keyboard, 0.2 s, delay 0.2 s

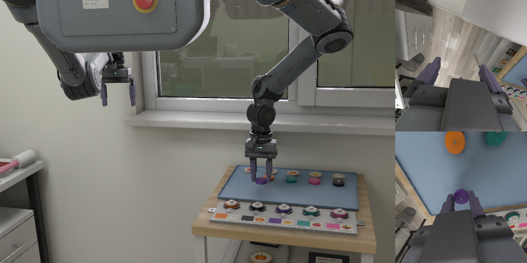R 182 534 1354, 0 100 1, 96 0 -29, 37. L -293 322 1592, 0 100 0, 99 0 -13, 94. Base. Camera 586, -1 27 96, 100 4 0

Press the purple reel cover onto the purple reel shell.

R> d13 r4 s45 x9
